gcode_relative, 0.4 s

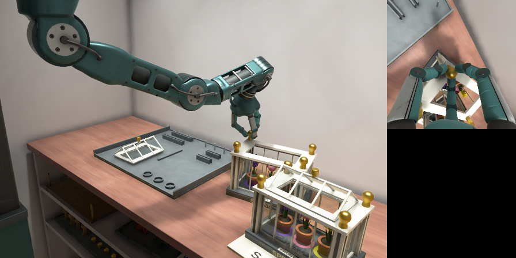R 686 -98 185, 34 -8 -94, 39 -89 22, 19, tips 0 -18 152, 15 9 153, -15 9 152. Base. Camera -224 -667 573, 69 64 -34, 69 -73 2

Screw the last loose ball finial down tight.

G91 G1 X0.0 Y0.2 Z0.1 A-0.2 B0.3 C-41.6 S4.0
M100 (thumb) 0.0 -1.6 1.5
M100 (index) 4.0 1.4 2.2
M100 (middle) -3.0 1.9 2.4
